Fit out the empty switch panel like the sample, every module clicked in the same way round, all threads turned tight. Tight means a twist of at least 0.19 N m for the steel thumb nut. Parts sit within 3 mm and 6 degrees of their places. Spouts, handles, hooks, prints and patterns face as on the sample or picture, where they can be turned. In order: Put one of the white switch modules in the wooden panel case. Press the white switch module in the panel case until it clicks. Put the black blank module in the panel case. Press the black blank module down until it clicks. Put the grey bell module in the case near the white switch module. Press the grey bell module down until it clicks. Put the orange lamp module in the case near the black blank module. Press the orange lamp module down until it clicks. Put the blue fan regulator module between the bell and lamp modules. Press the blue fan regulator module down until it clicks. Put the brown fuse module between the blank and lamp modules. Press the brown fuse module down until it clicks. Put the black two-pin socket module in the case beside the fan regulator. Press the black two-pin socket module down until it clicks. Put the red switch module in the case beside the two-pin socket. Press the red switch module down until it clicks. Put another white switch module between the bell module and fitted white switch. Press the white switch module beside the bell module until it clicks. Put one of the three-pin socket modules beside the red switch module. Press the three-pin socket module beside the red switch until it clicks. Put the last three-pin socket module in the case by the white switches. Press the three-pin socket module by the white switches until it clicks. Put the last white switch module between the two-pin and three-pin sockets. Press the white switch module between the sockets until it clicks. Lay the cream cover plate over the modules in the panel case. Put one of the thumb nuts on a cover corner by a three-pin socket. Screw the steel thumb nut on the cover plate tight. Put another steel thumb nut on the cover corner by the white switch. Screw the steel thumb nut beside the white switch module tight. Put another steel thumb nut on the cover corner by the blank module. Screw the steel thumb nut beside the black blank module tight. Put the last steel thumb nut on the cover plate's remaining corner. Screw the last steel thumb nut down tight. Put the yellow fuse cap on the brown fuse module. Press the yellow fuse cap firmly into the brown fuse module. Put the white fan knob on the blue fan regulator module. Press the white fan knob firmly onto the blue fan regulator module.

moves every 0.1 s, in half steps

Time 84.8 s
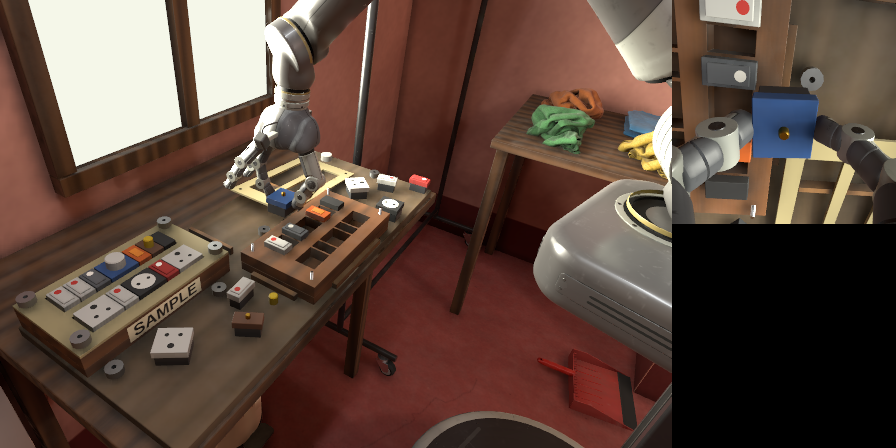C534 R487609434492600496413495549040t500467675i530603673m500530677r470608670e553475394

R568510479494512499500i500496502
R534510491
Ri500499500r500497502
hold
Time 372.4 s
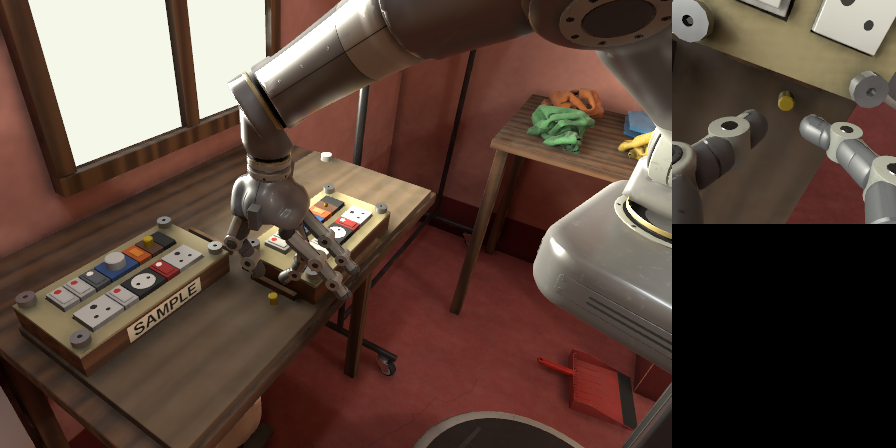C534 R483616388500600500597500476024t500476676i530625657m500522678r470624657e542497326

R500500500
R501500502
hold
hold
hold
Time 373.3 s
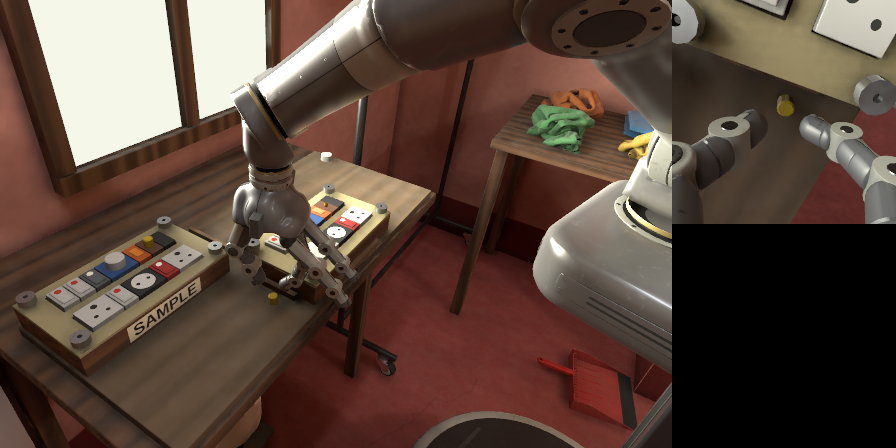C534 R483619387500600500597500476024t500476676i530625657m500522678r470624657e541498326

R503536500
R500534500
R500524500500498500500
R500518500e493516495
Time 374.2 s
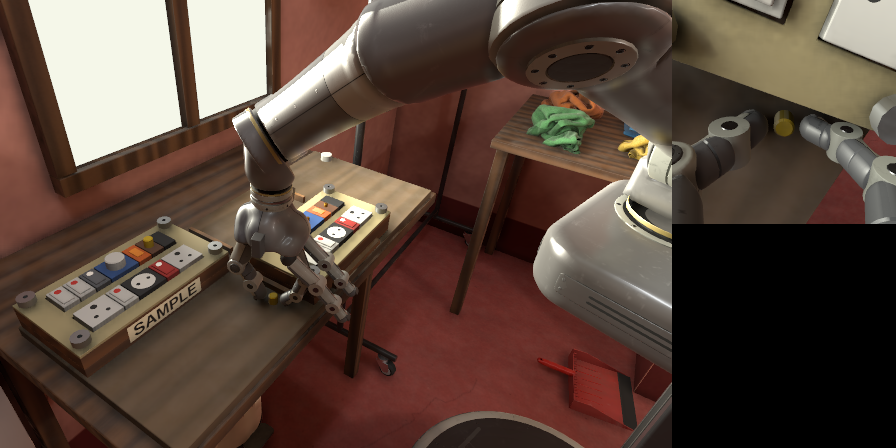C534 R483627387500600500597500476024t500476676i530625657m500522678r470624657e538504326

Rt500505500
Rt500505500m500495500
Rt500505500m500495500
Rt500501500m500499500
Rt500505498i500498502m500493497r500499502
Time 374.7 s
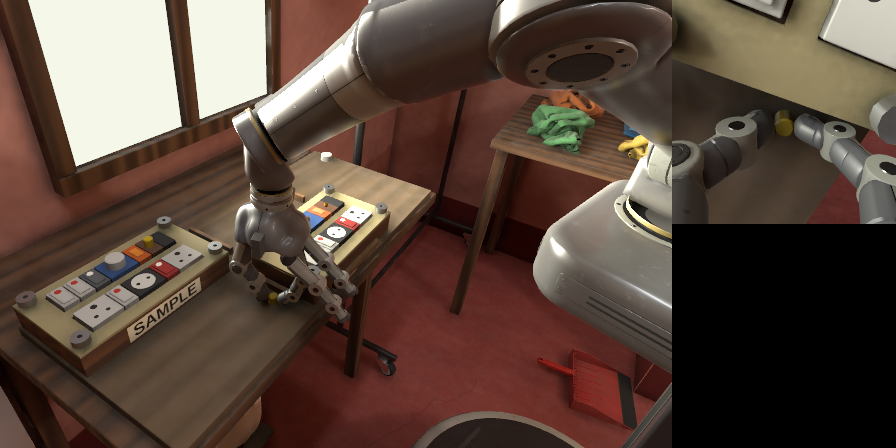C534 R483627387500600500597500476014t500481676i530625657m500518678r470624657e538504326

Rt500509497i500493506m500487495r500496504
Rt500511495m500483493r500493506
Ri500492506r500493506
R500498500t500511496i500492506r500492506
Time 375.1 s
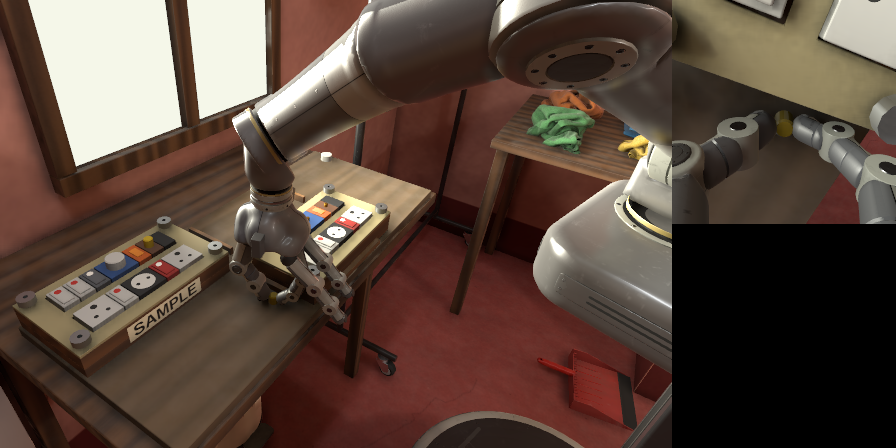C534 R483627387500600500597500476011t500482675i530619662m500516677r470620661e538504326

R500492500i500492506r500492506
R500478500i500492505r500492506
R500460503i500492505r500492505
R504438512i500492505r500492505
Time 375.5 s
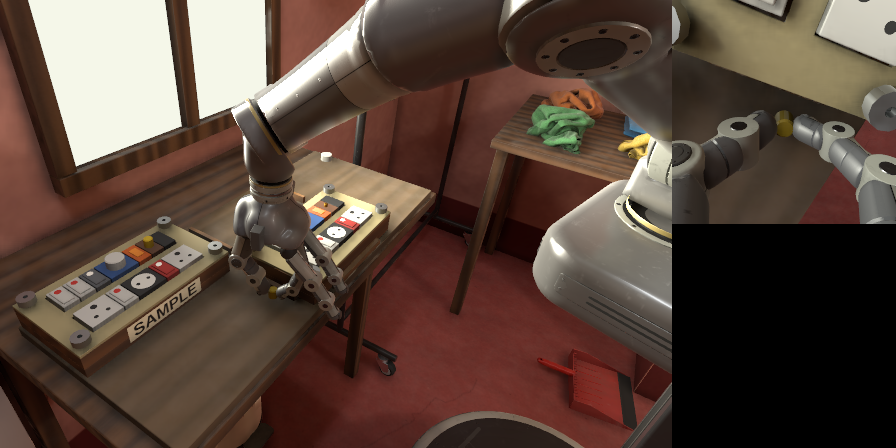C534 R483623387500600500597500476010t500483675i530608670m500516677r470610669e540501326

R511426527500498500500i500492505r500492505
R521432555500494500500i500492504r500492505
R531448583499492498500
R538472608499490498500
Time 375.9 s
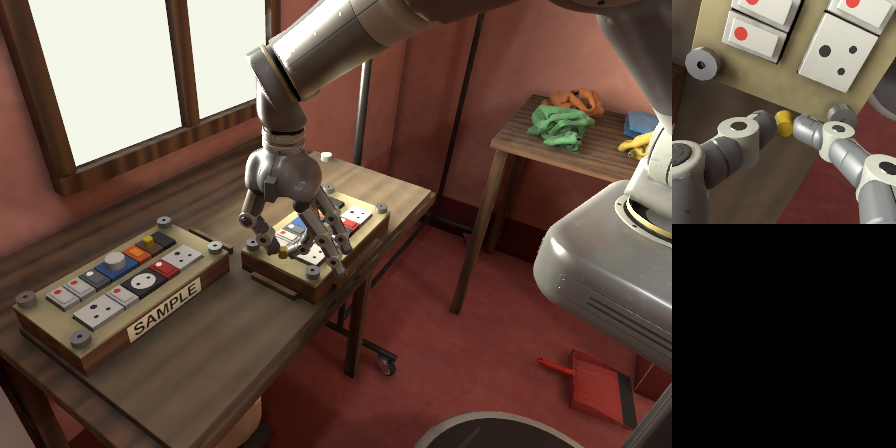C534 R487610396500600500598500479010t500483675i530600674m500516677r470602674e543491332

R542492623500488500500i500496501r500499500
R547500629500488500500
R547500629500488500500
R544504619500490500500r500498501
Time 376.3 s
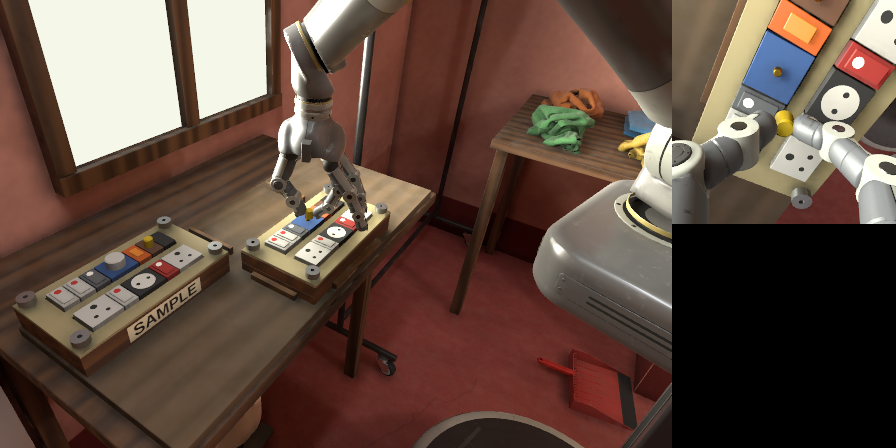C534 R498608426500600499599500489010t500483675i530595676m500516677r470599675e538488352

R537506604502492499500
R527508576502494499500r500496501
R518506547501496502500
R510504522501498502500
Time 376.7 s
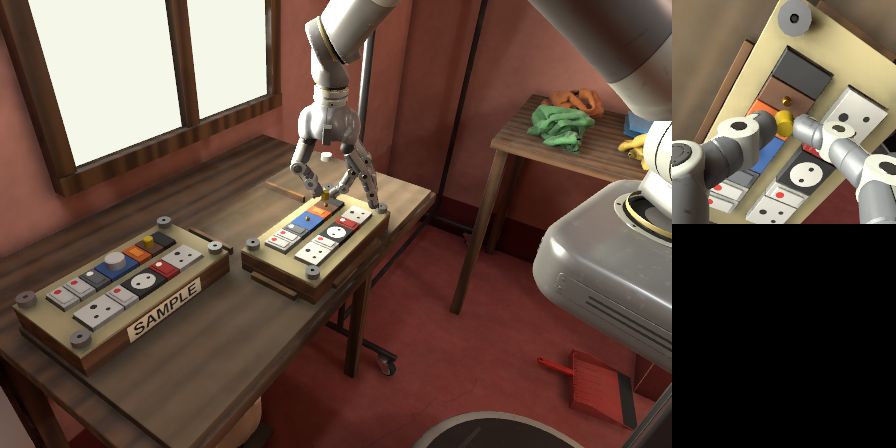C534 R504609443500600499600499494010t500483675i530594676m500516677r470596676e536489366

hold
hold
R499500498
hold
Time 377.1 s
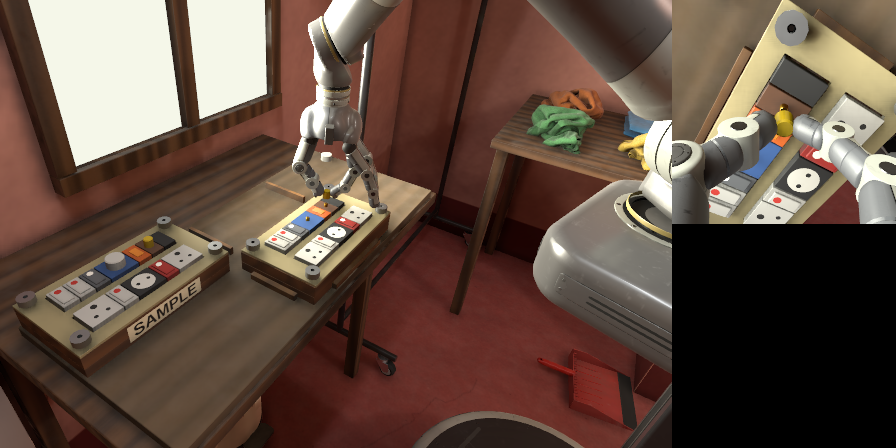C534 R504609445500600500600500494010t500483675i530594676m500516677r470595676e536489366

hold
R498502501500500497500
R498504501
R498508501
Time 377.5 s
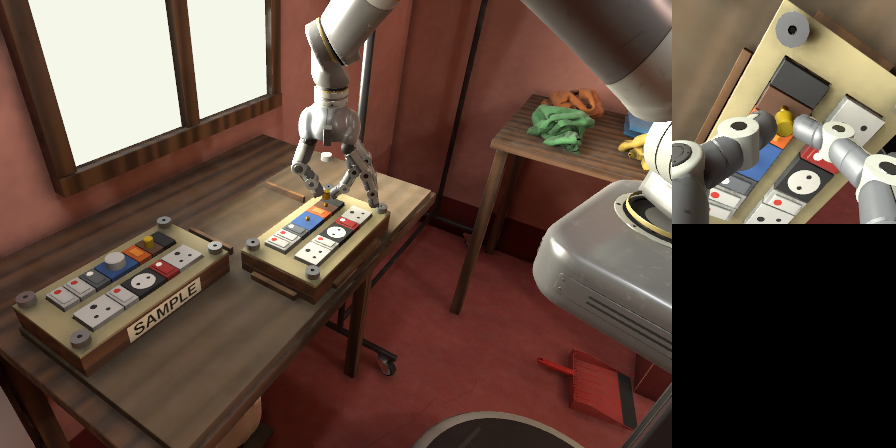C534 R504610445501600500600499494010t500483675i530594676m500516677r470595676e535490366

R501510502499500498500
R501510502
R500512500
R500512500
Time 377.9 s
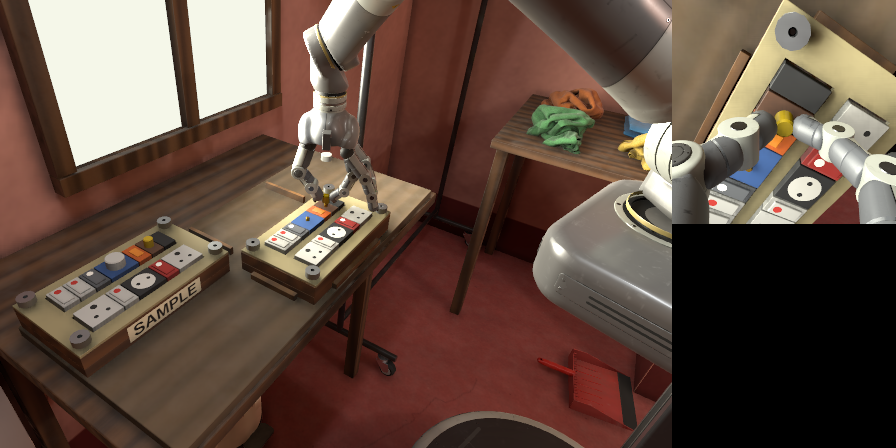C534 R504613445502600499600498494010t500483675i530594676m500516677r470595676e534492367

R500510500
R500506500
R500504500
hold
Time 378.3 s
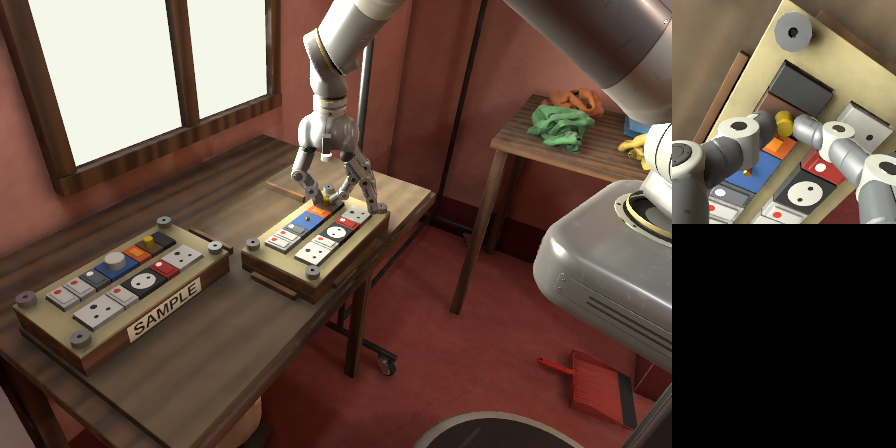C534 R504614445502600499600498494010t500483675i530594676m500516677r470595676e534493367

hold
hold
R500500500t500505498m500492497
R500500500500498500500t500499500m500499500
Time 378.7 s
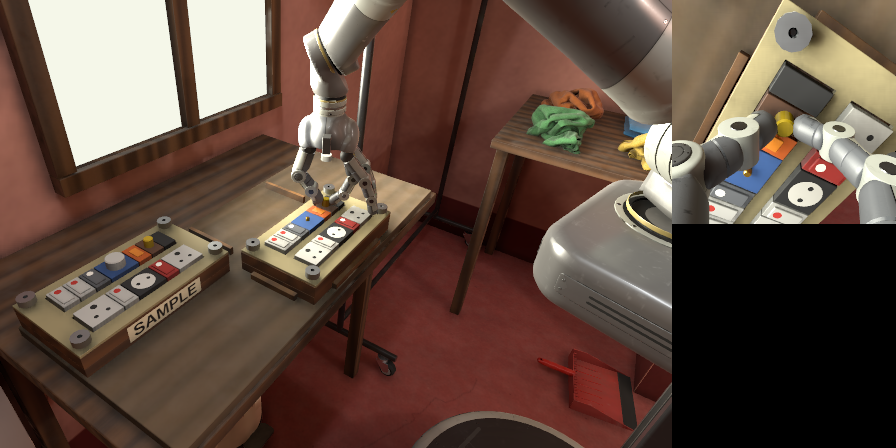C534 R504614445502600499600498495011t500482675i530594676m500517677r470595676e534493367

Rt500498500m500501500
R500498500500498500500t500497500m500502500
R498492501500500500500t500496500m500503500
R494484499502502499500t500496500i500502499m500503500r500502499
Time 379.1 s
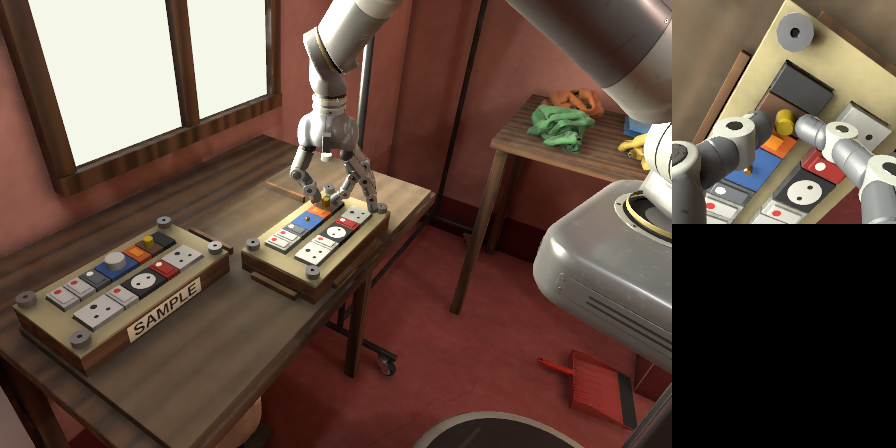C534 R504613445502600500600498495017t500479675i530594676m500519678r470595676e534492367

R484478500i500509496r500508496
R474478500t500498500i500516492m500502500r500515492
R476488502499500498500t500498500i500521488r500522487
R486498501i500519487r500518488
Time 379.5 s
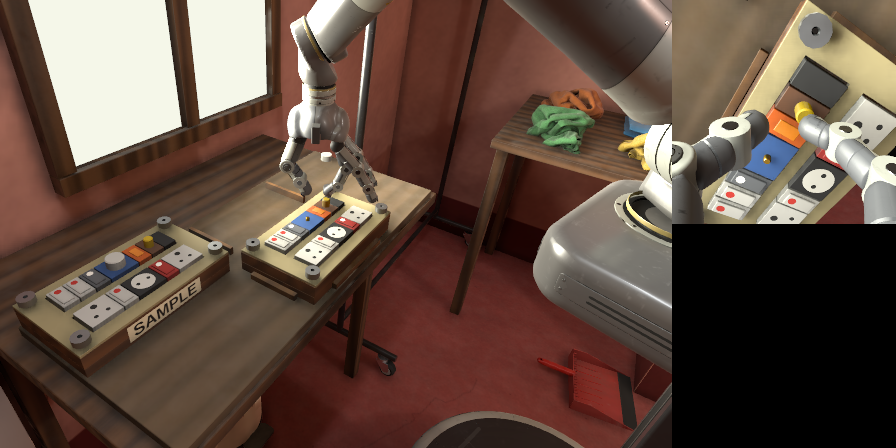C534 R499609445503600500600497495022t500476676i530609669m500521678r470609669e534493366

R493504501i500514490m500501500r500514490
R500508500i500509493r500508493e493512495
R504514499i500505496r500505496e493512495
R507520499r500503498e494508499
